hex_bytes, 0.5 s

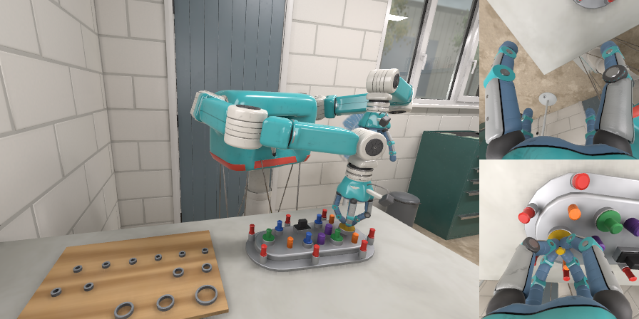R 305 316 546, 0 100 3, -89 -1 45, 5, tips 0 -7 121, 10 0 121, 0 11 121, -9 0 122. L 417 161 707, 0 100 0, -86 0 -50, 126, tips 0 73 123, 73 0 123, 0 -73 123, -73 0 123. Base. Camera 1253, 1 27 96, 100 -4 0

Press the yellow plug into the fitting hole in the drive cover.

7EF7DB72781F7FA7FFE9A8006E38A899180091580098E90D65D7F39268047FF802800800800000800800800800800800800800800800800800800800800
